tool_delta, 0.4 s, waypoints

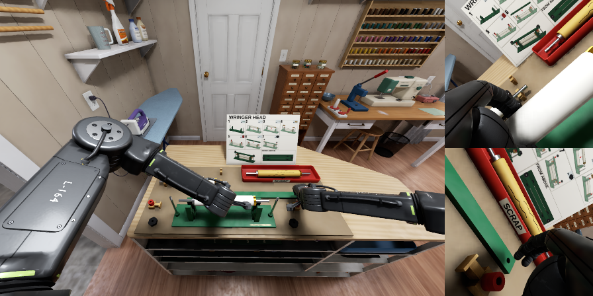R 339 594 349, 34 94 0, 1 0 100, 57, tips 12 4 104, 20 74 105, 5 74 105, -8 34 56, -18 33 50. L 7 533 308, 0 100 0, -1 0 -100, 32, tips 13 -18 104, 20 -62 105, 6 -62 105, -9 -36 47, -18 -35 42. Base. Camera 670, 0 65 76, 100 0 0

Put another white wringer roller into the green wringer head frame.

R500500500500500500501t500500500i500500500m500500500r500500499l500500500 L499501546500500500485t502477493i499513497m499512496r500500500l500500500 B500500500
